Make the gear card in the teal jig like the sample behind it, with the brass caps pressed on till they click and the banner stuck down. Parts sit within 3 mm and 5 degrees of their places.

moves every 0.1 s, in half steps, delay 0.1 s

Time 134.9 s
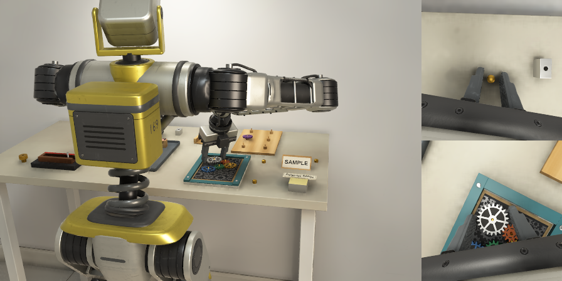C520 R495639590484592535591500542056e566574537 L442642668520591537588500453027e381581597

L500498500500502500473
hold
L500500500500500500500
L500500500
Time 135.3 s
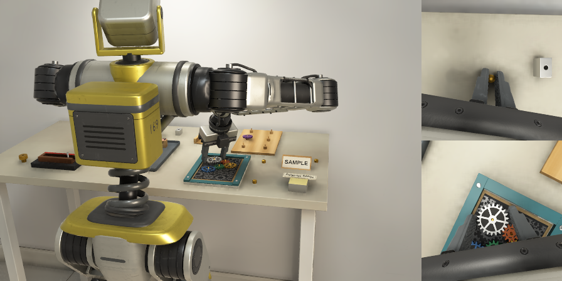C520 R495639590484592535591500542056e566574537 L442642668520591537588500453012e381581597

R500498500 L500498500
R500492500 L500492500
R503480501 L502480499
R516460504502502499500 L508460490
R534448510500508500500 L518442475
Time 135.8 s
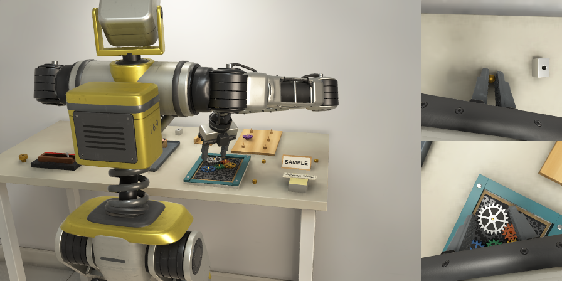C520 R495637590484592535591500542056e567573537 L442640668520591537588500453012e380580597

R563456516500516500500 L537442448500502500500
R591472521500522500471e529470451 L553454427
R607486521500526500500 L560476416500502500500
R611496519500526500500 L564492411498504501500
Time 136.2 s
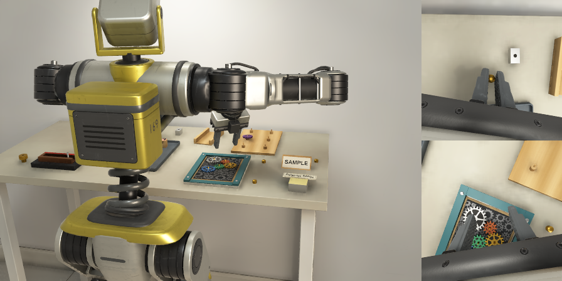C520 R508628594488592537595500532039e572567529 L450628658520591537588500452012e378576598

R611502511500526500500 L565502409498504501500
R612500506500526500500 L564500411500504500500
R612500497500528500500 L564500411
R612500493500528500500 L564500411498504501500
